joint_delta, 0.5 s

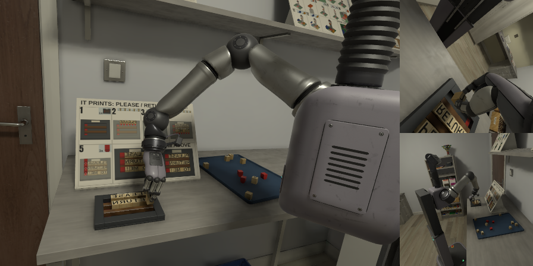R joints 125 9 26 94 0 -48 -135, 446 -16 61, 24 3 -97, -78 60 -17, 8, tips 13 25 104, 13 53 105, 6 38 52, -8 36 47. Torso joints 822. Base. Camera 74 439 379, 46 -86 -23, -86 -49 10

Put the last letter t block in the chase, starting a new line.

R479503501490498498490492t501510497i502490497m500500500r500501499 B500500500
